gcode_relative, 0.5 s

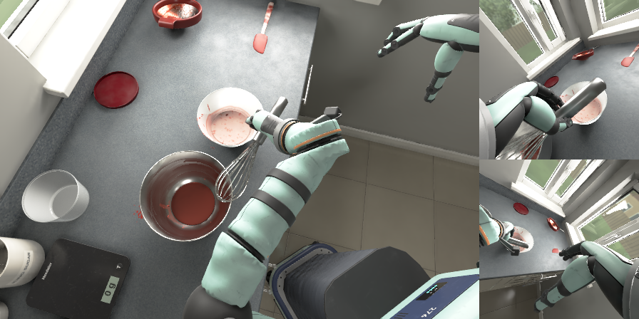R 476 -62 453, 0 0 -100, 100 0 0, 81, tips 13 -10 103, 18 89 104, 3 90 105. L 586 95 238, 22 -21 -95, -88 -47 -9, 20, tips 13 -22 104, 17 -55 105, 4 -55 105. Camera 379 302 767, 30 -21 -93, -51 -86 3

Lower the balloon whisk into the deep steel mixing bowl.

T1 G91 G1 X0.1 Y0.6 Z0.0
T2 G91 G1 X-9.0 Y70.2 Z10.9 A-11.4 B-1.7 C-15.9 S5.0
